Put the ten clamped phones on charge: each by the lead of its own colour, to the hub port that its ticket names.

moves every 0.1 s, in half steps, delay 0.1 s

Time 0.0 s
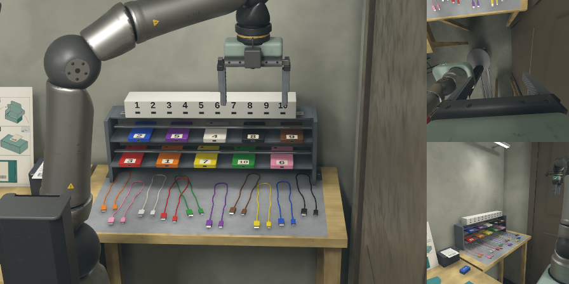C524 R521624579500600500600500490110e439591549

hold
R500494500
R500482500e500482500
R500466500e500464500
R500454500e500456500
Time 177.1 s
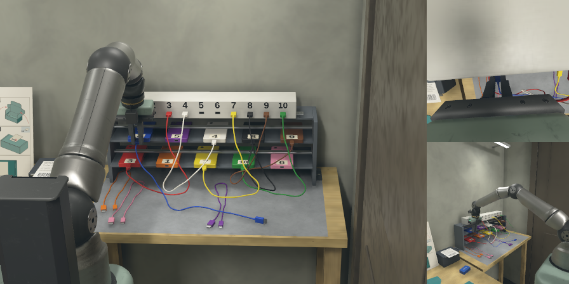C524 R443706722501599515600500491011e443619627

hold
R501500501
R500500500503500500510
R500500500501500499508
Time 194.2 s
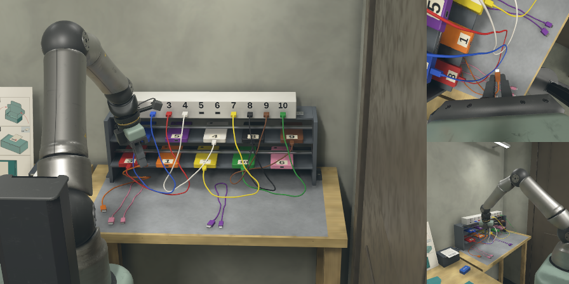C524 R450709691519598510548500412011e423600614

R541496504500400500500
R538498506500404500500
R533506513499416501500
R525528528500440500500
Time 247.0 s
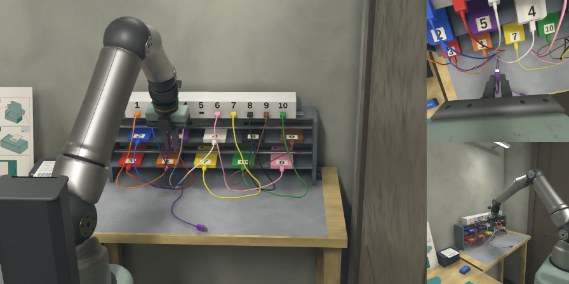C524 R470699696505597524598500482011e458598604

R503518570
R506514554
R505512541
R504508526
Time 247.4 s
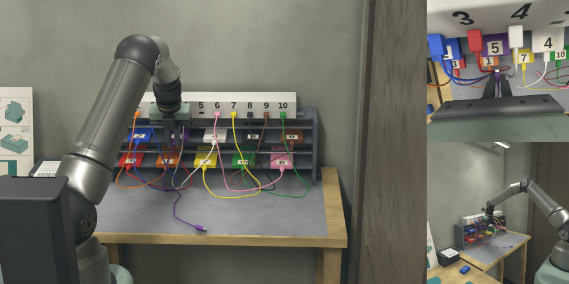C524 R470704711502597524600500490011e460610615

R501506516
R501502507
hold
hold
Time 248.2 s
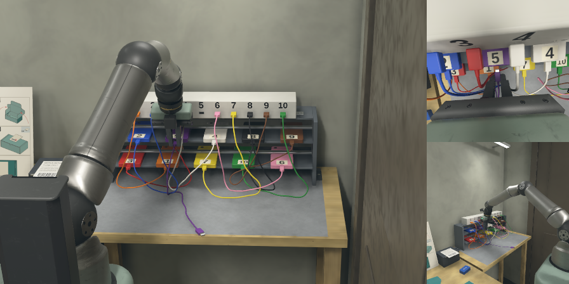C524 R471705715503597524600500490011e460614618

hold
hold
R500500503
R500500506503500500500
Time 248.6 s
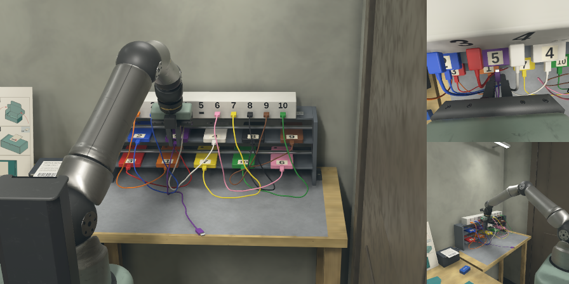C524 R471705715503597524600500490011e460614618

R500500508
R500500508
R501502510
R501500513
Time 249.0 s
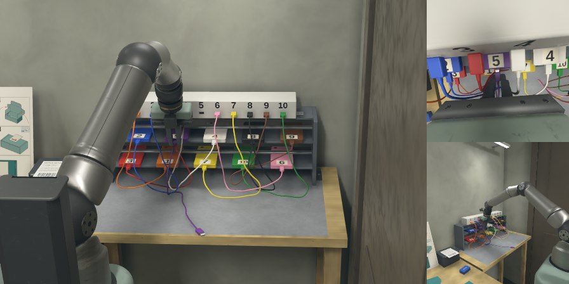C524 R471705717503597525599500490011e460614619

R502500517
R502500520
R503502524
R502502523
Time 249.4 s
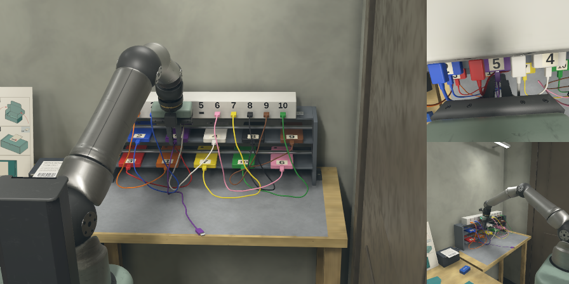C524 R471705719502597524600500490011e460617620

R503500521
R502500520
R501502513
R500502506
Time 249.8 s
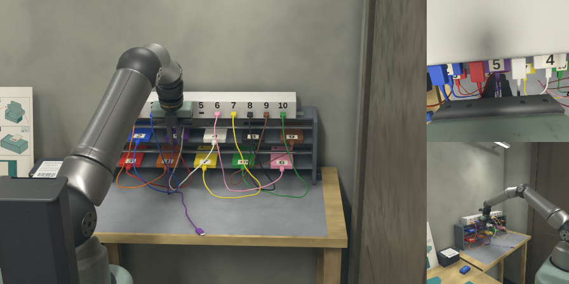C524 R471705719502597523600500490011e460618621

R501500504
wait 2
R500500503
R500500500500500500510
R500500500500500500508
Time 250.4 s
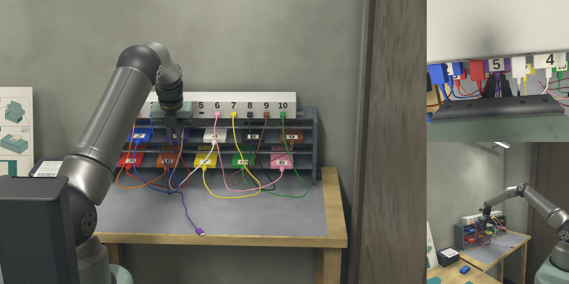C524 R471705719502597525600500490011e460616620

hold
R500492497
R500482492
R498464480
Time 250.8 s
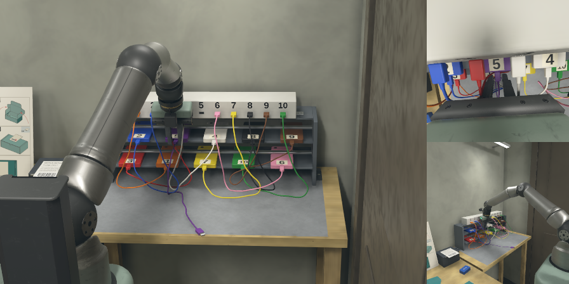C524 R471705718502597525600500490019e460616620

R496448469
R495438456500502500500
R497442446500506500504
R503462441500524500500
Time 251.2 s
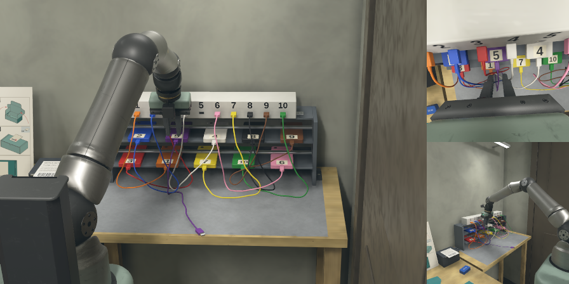C524 R470695712503597525599500490019e459606613

R509488438499546501500
R515520436499570501500
R521544433500588500500
R523554433500594500500
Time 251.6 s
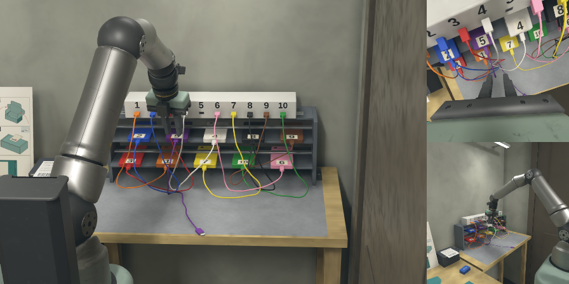C524 R472691698511597523590500457023e453596604

R525556432499596501500e463500512
R525556432499598501500e468506518
R525558432500598500500e470512524
R523556433499596499500e476518527
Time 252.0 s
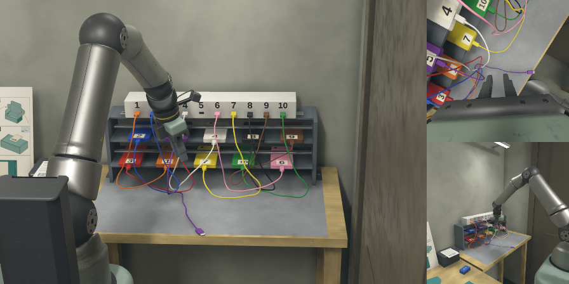C524 R478704683523597510538501408023e444595606

R524556430499596501500
R523556433500598500500
R525558432500598500500
R522556435500594500500
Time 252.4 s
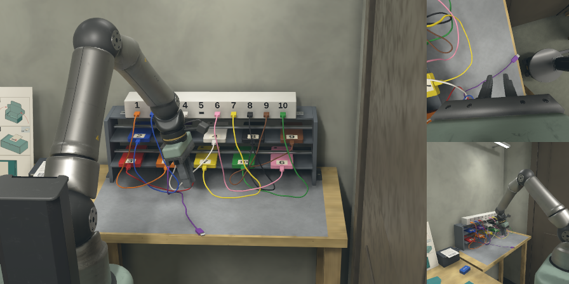C524 R483716668523597492465500406023e440599612

R522554437500588500500
R515552451500568500500
R512548468500546500500
R507534483500526500500
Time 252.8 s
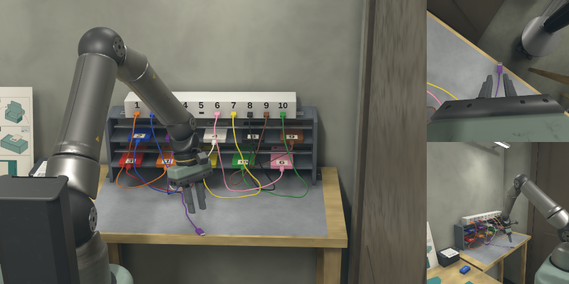C524 R487729655513597480416500446023e441606618

R503522495
hold
hold
hold
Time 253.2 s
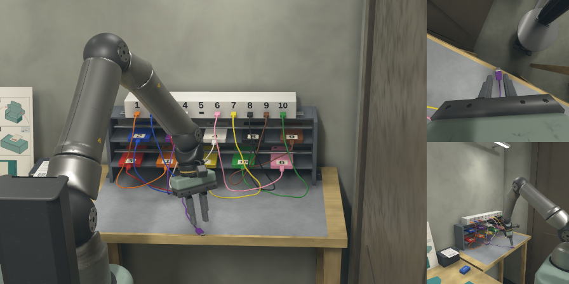C524 R488734652511597478410500457023e443609620

hold
R497516500
R497532500500498500500
R497534500
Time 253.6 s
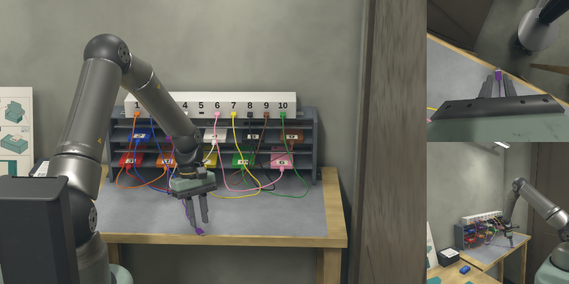C524 R488736652511597478410500456023e443610621

R500526500
R500514500
R500506500500500500477
hold
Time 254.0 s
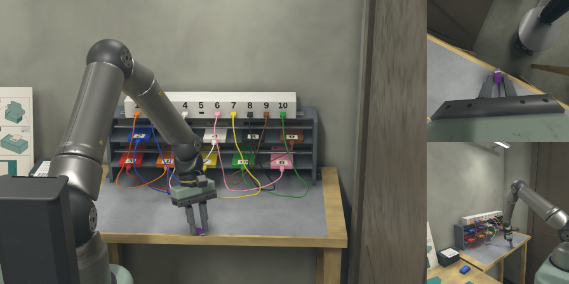C524 R488741652511597478410500456023e443613623

hold
hold
R500498500
R500490500
R500480500500498500500
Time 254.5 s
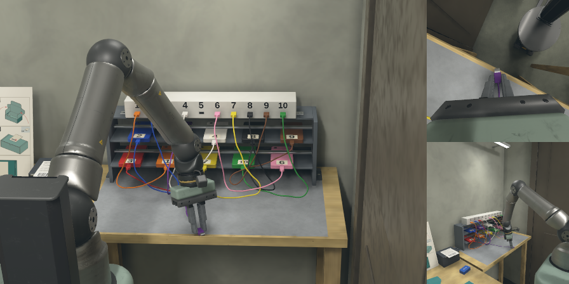C524 R488741652511597478410500456015e443613623

R500462503500494500500e500476482
R501446510500488500500e497466476
R500432527500468500500e492464473
R500422545500446500500
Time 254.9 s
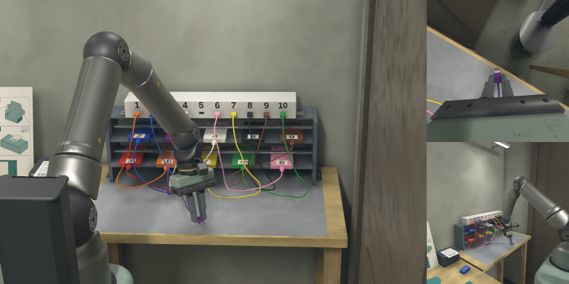C524 R488731654513597479414500448015e443608620

R501416561500428500500
R503418570500414500500
R502428574499408499500
R500438575500408500500
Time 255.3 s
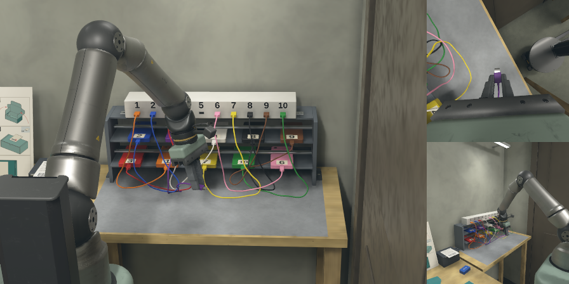C524 R488713668522597490457500409015e441600613

R502450577500408500500
R503460575500406500500
R502464577500404500500
R502462577500406500500
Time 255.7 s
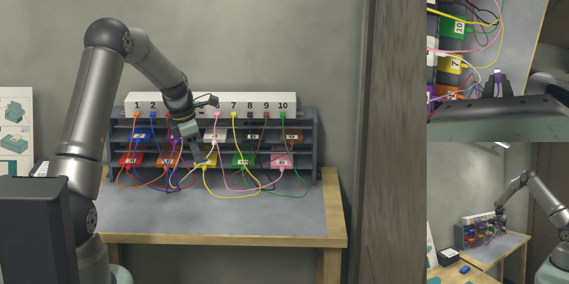C524 R489703685524597506528500404015e446598609

R503456575500406500500
R503452575501406501500e563520495
R502448574501408501500
R503450572500414500500
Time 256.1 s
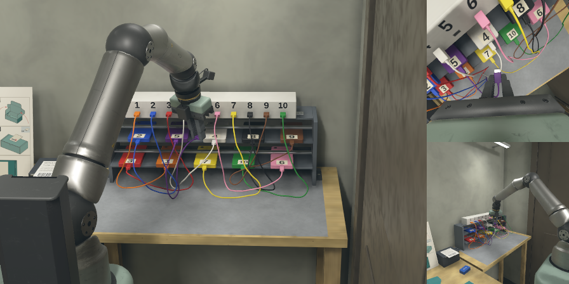C524 R489692702513597520584500446015e457601608

R501462564500432500500
R503478554500452500500
R502494544500474500500
R501506537
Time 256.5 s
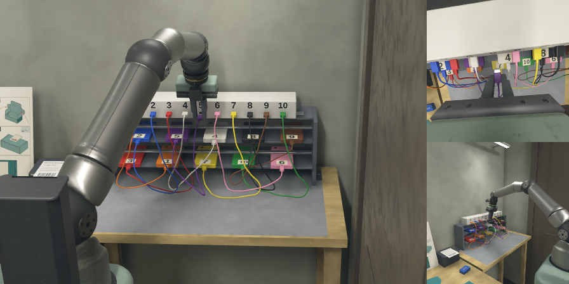C524 R490685715503597524599500489015e466611613

R501508526
R502506514
hold
hold
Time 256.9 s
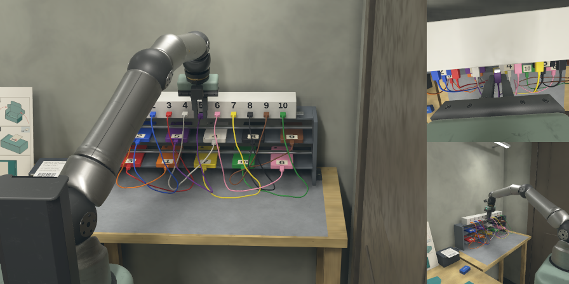C524 R490686720502597524600500490015e466618619

hold
R500500500
hold
hold
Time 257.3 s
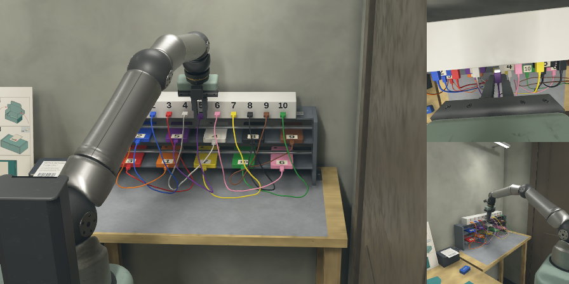C524 R490687720502597524600500490015e466618619

R500500503503500500500
R500500506
R501500507
R501500510
R501500513
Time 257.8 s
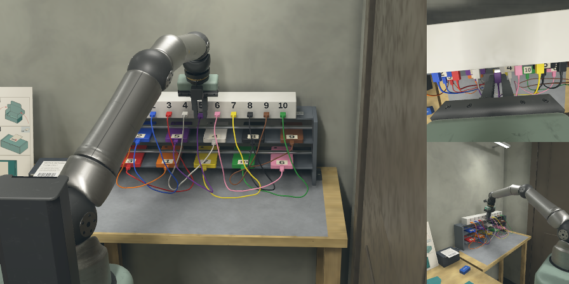C524 R490687721502597525600500490015e466619619

R501500516
R502498520
R503500521
R503500521
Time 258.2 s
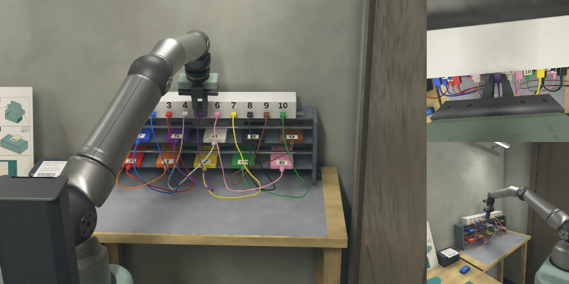C524 R490687723502597524600500490015e465623622

R503500519
hold
hold
R502500511
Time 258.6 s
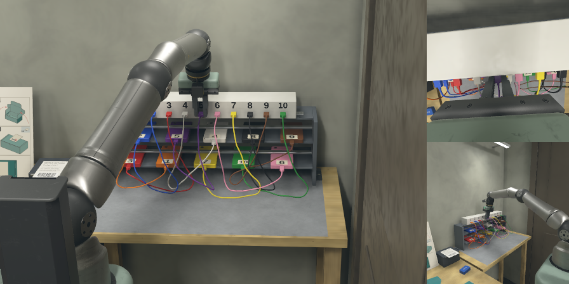C524 R490687724502597523600501490015e465626624

R503500506
R501500504
hold
hold
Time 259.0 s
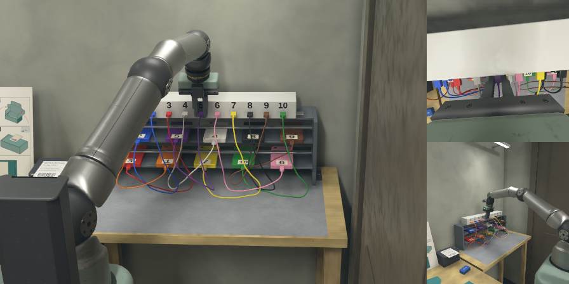C524 R490687724502597524600500490015e465624623

R500498503
R501500501501500499510
R501498501501500499508
hold
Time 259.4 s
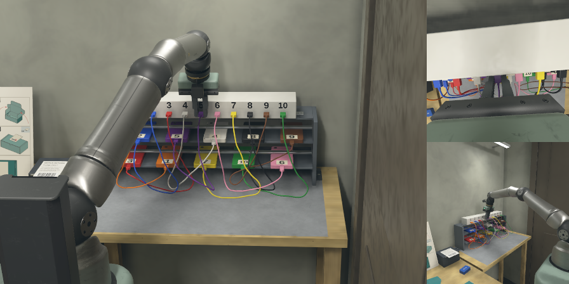C524 R490687724502597525600500490020e465623622

R499492496
R498482489
R497466473
R497456455500500500537
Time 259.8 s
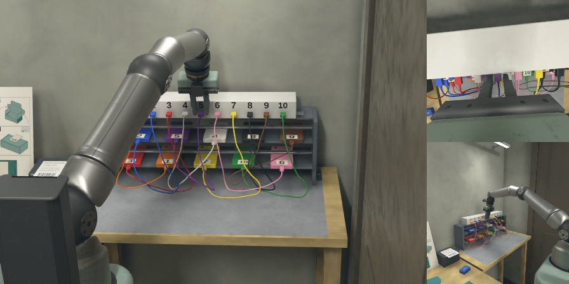C524 R490685723503597525600500490023e465621621

R495454429
R494458409499500501500
R493458393496500501500
R493458388491500502500e491424412
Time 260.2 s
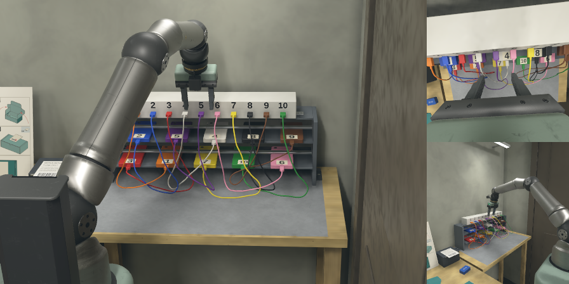C524 R489675708503597525600500490060e465604607

R493458385489500502500e485434414
R494460382487500501500e476442419
R492460386484500501500
R494462395484498503500
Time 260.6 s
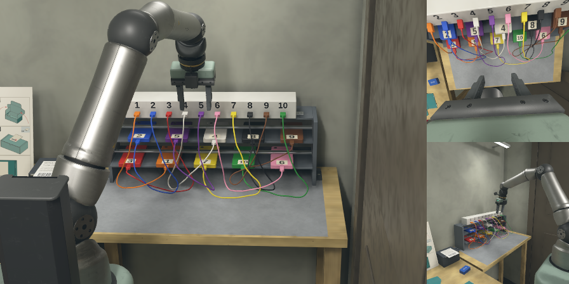C524 R488666683502598519599500490060e461588588

R497472422489500502500
R498482450490500501500
R498492477
hold
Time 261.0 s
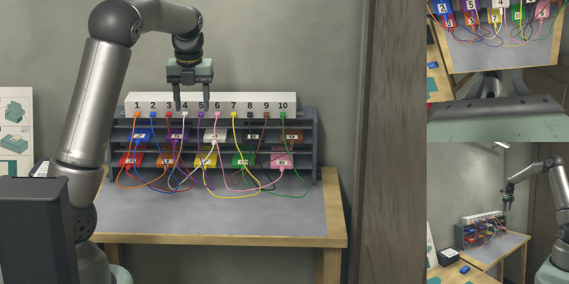C524 R486660665501600510600500490060e455581577

R501498499
hold
hold
hold
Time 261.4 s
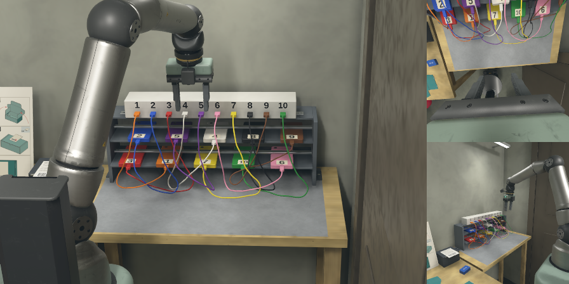C524 R486659664501600509600500490060e455581576

hold
hold
hold
hold
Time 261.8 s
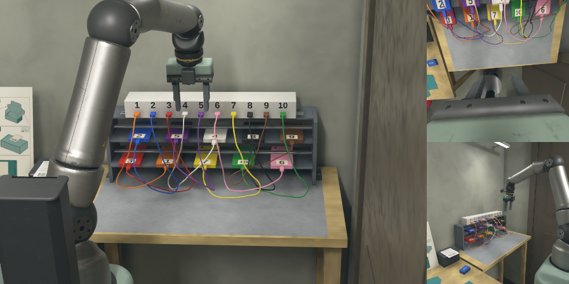C524 R487659664501600509600500490060e455581576

hold
hold
hold
hold
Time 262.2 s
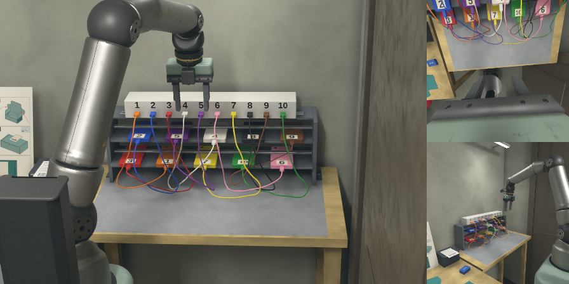C524 R487659664501600509600500490060e455581576

done
